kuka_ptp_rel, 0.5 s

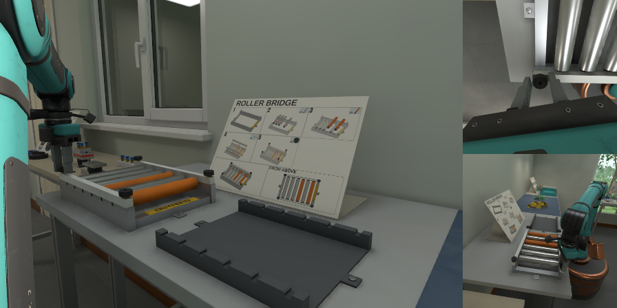R joints -46 14 86 0 79 -129, 572 532 80, 1 1 -100, -9 -100 -1, 33. Camera 14 -207 248, 91 39 -16, 39 -92 -1

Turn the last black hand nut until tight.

PTP_REL {A1 -0.04, A2 -0.05, A3 0.06, A4 -0.16, A5 0.00, A6 -25.92}
GRIP(0.0)
